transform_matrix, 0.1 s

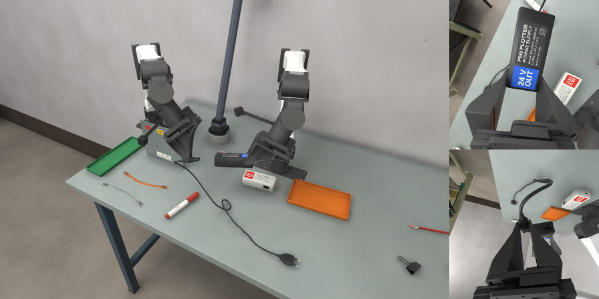R 376 115 200, 2 69 -72, -88 -33 -33, 17. L 283 262 187, 45 -26 -85, -87 -35 -35, 50. Camera 874 519 693, -70 -39 -59, -49 87 0
right matrix: 0.465 -0.885 0.017 0.376 -0.645 -0.326 0.691 0.115 -0.606 -0.332 -0.723 0.200; gripper: 0.017
left matrix: 0.208 -0.869 0.450 0.283 -0.898 -0.352 -0.264 0.262 0.387 -0.349 -0.853 0.187; gripper: 0.050

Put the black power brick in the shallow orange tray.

right matrix: 0.460 -0.888 -0.001 0.362 -0.671 -0.348 0.655 0.116 -0.581 -0.301 -0.756 0.184; gripper: 0.007
left matrix: 0.222 -0.877 0.426 0.285 -0.897 -0.355 -0.263 0.263 0.382 -0.324 -0.866 0.187; gripper: 0.040
